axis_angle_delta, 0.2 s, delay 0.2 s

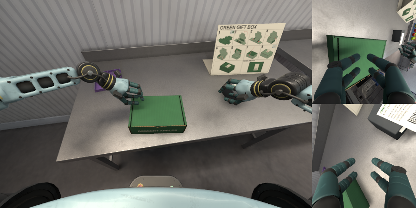R 501 -337 135, 57 25 -78, -52 -63 -58, 35, tips 19 -27 131, 19 25 131, -19 24 131, -19 -24 131. L 464 79 142, 10 -66 -74, 11 -73 67, 13, tips 19 14 131, 19 -16 132, -19 -16 132, -19 19 131. Base. Head 0 54. Camera 126 -1 561, 59 0 -81, 0 -100 0

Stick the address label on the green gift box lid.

right position: -2.5 -14.2 -0.5; rotation: 0.58 -0.36 -0.73 29.0; gripper: 2.2; thumb: 0.0 0.6 -0.1; index: 0.0 -0.8 -0.2; middle: 0.0 -0.7 -0.1; ring: 0.0 0.8 -0.1
left position: 0.0 0.0 0.0; rotation: -0.10 0.42 0.90 0.3; gripper: 0.5; thumb: 0.0 -0.2 0.0; index: 0.0 0.6 0.0; middle: 0.0 0.6 0.0; ring: 0.0 -0.8 0.0
base: 0.0 0.0 0.0
